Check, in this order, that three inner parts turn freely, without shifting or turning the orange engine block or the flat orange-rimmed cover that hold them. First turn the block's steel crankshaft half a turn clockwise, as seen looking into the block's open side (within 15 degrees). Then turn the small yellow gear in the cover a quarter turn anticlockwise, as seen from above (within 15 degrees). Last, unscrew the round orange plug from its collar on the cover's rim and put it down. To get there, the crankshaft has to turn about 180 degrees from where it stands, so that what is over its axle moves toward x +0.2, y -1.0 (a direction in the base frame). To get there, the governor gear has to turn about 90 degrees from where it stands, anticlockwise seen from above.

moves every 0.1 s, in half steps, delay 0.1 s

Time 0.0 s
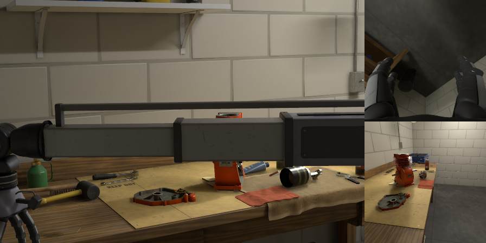C508 R405607507500600500468500405126t518426647i518574647m482574647r482426647e430546505

hold
R503500511500502500500t500506500i500494500m500494500r500506500
R508500530500504500500t500512500i500489500m500489500r500511500
R517500555500506500500t500511500i500489500m500489500r500511500
R527500579500510500500t500509499i500489499m500489499r500510499
R539500598500514500500t500506500i500489500m500489500r500511500
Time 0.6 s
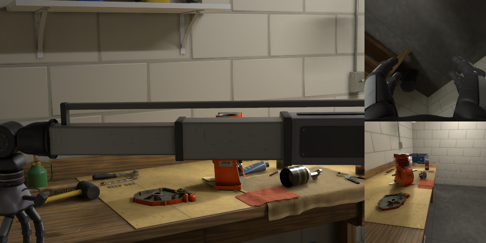C508 R408607517500600500464500407106t518439647i518561647m482561647r482439647e433546514

R548500607500516500500t500505500i500489500m500489500r500511500
R556500612500516500500t500505500i500488500m500488500r500512500
R561500612500514500500t500507500i500489500m500489500r500511500
R564500607500514500500t500508500i500489500m500489500r500511500
R569500605501516498500t500508500i500488500m500488500r500512500
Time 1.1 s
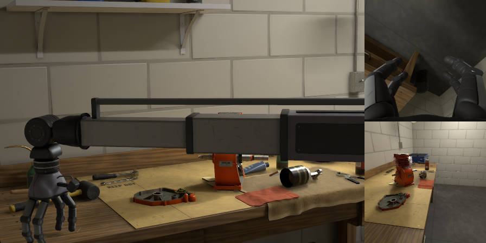C508 R422607545500600499451499413080t518449647i518544647m482544647r482455647e447546539

R575500604503516499500t500509500i500488500m500488500r500512500
R578500599502516501500t500509500i500488500m500488500r500512500
R581500596500516500500t500509500i500488500m500488500r500512500
R585500594500518500500t500510500i500490500m500490500r500511500
R585500589500518500500t500512500i500494500m500494500r500506500
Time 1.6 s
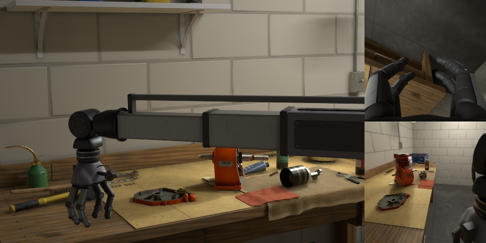C508 R441607568500600499440499420052t518461647i518529647m482529647r482471647e462546557

R588500588498522503500t500512500i500496500m500496500r500504500
R589500587496526507500t500502499i500497499m500497499r500503499
R590498585496530511500t500508497i500485495m500485495r500515495
R593498584494536515500t500503500i500499500m500499500r500501500
R590496580493538517500r500497501
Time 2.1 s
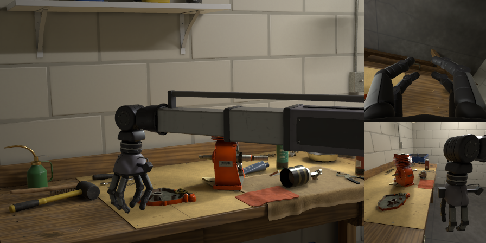C508 R466607593491600497422491439025t518475645i518516644m482516644r482484644e493546581

R587494579492540518500i500506502m500506502r500494502
R588492577490542522500t500502501i500504501m500504501r500496501
R585488573489544524500t500502500
R583486572489546524500
R580484570489546524500
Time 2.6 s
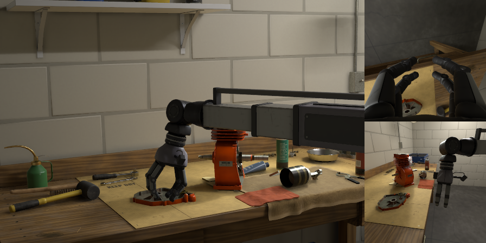C508 R486605610472596495409472469031t518476647i518523647m482523647r482477647e518546595

R576482568489544524500
R575478567490546526500
R570476567490544526500
R572474568488546525500
R574474572488546525500
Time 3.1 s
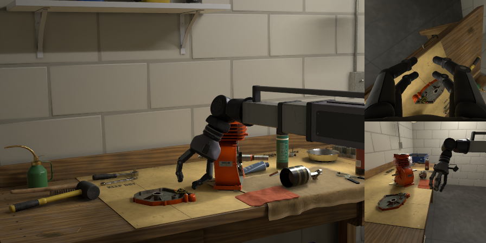C508 R506598630449586502415449514030t518477647i518523647m482523647r482477647e552546608

R576470573490546526500
R576468573490544526500
R579468576490544526500
R583468581489544528500
R585466582490542526500
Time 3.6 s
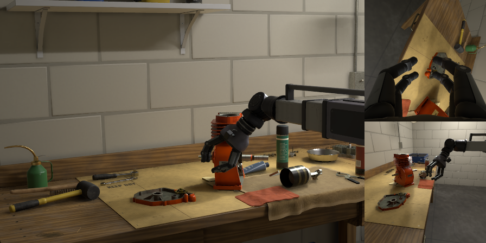C508 R526590650433572518443435549031t518477647i518523647m482523647r482477647e578546616

R586468580490542526500
R586470580491540525500
R589470582492538523500
R588472584494534522500
R590474585495532520500
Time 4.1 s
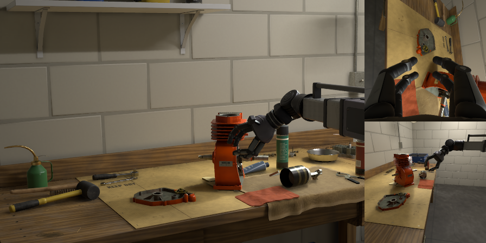C508 R546583669428560534475431568031t518477647i518523647m482523647r482477647e595546623

R590476585494530519500
R586478583495528518500
R587480586496528516500
R584482586498524512500
R582484590498522512500
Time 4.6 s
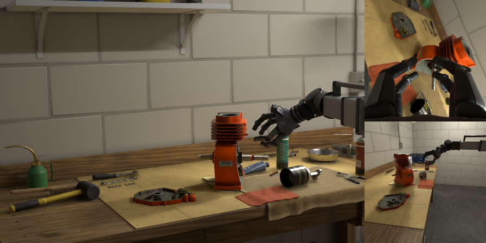C508 R571576693430550551506433574031t518477647i518523647m482523647r482477647e617546637

R581486593499520511500
R573490591500518509500
R559492583499514506500
R541494574500510504500
R531496563501506503500
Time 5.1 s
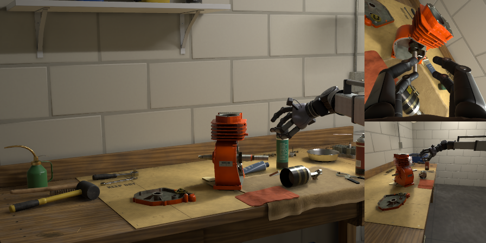C508 R588574714434545560521435573031t518477647i518523647m482523647r482477647e628546651

R517498547
R508498534500502500500
R503500520
hold
R500500500
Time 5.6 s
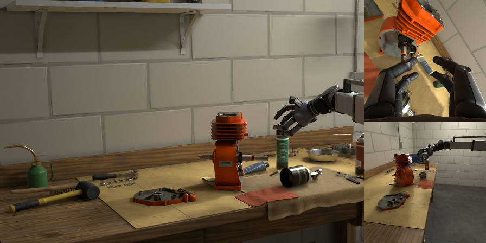C508 R591573724435545561523435572031t518477647i518523647m482523647r482477647e632546661

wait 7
R500502500
R500514500e500514500
R500530500e500532500
R500546500e499544502
R500556500e498546503
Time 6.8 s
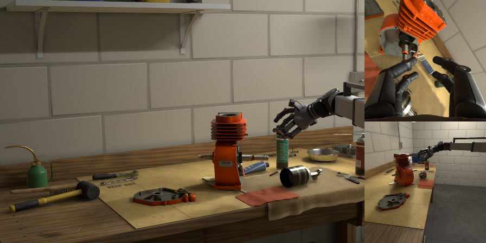C508 R591578724435545561523435572031t518477647i518523647m482523647r482477647e631551661

R500558500e498546503
R500556500e498548503
R500556500e499548502
R500552500e499546502
R499552502e499546502
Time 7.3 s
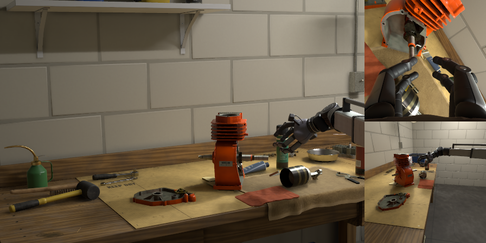C508 R591592724436546561522435573031t518477647i518523647m482523647r482477647e631563662

R500550500e500546500
R500544500e501546498
R500528500e502536497
R500512500e501516498
hold
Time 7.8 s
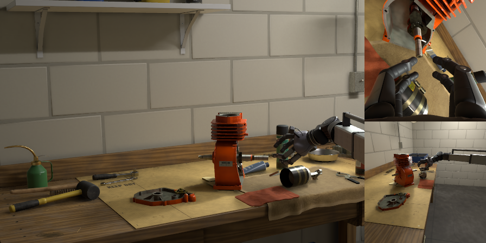C508 R591601724435545561523435572031t518477647i518523647m482523647r482477647e631573661

hold
hold
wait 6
R492506502498500499500
R482510504497498496500
R471516507494498494500
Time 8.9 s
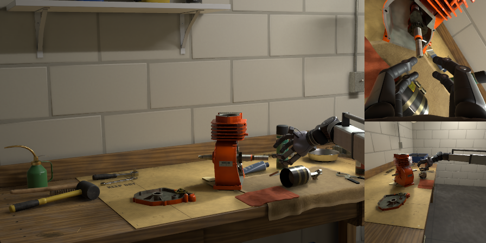C508 R590601724435546561522435573031t518477647i518523647m482523647r482477647e631573661

R467520509493498492500
R467522514493498492500
R469520515493498492500
R473518515493498492500
R481514514495500493500
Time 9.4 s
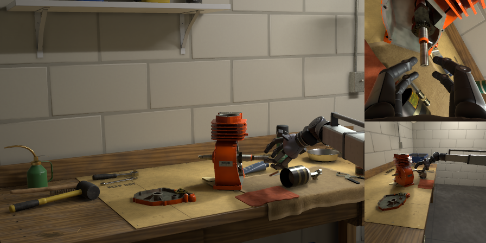C508 R581607727438554556516438577031t518477647i518523647m482523647r482477647e621573668

R487510511496500495500
R491506509497500498500
hold
R497502501498500499500
hold
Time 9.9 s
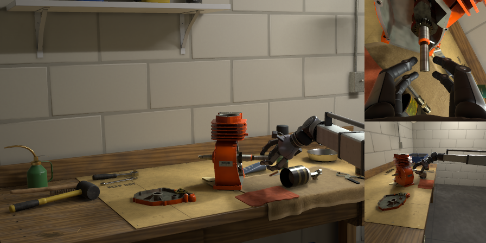C508 R579608729439557555515440578031t518477647i518523647m482523647r482477647e619573670

hold
Rt500503500i500497500m500497500r500503500
Rt500505500i500495500m500495500r500505500
Ri500495500m500495500r500505500
Rt500505500i500495500m500495500r500505500
Rt500505500i500495500m500495500r500505500
Rt500505500i500495500m500495500r500505500
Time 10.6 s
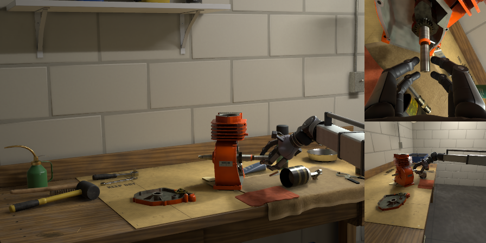C508 R579608729439557555514440579020t518482647i518519647m482519647r482481647e619573670

Rt500505500i500495500m500495500r500505500
Rt500499500i500499500m500495500r500505500
Rm500495500r500505500
Rt500499499i500500499m500495500r500505500
Rm500494500r500506500
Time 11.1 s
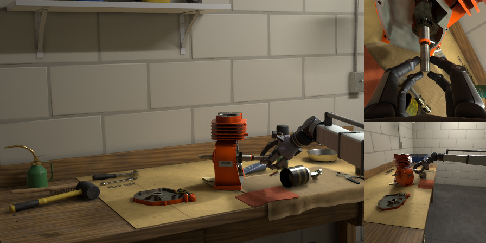C508 R579608729439557555514440579017t518483647i518516647m482511647r482489647e619573670

Rm500494500r500506500
Rt500506498i500491497m500492496r500508496
Rt500518492i500474488m500477486r500523486
Rt500528485i500460476m500464473r500536473
Rt500530482i500458471m500462469r500538469
Rm500462470r500538470
R501498498
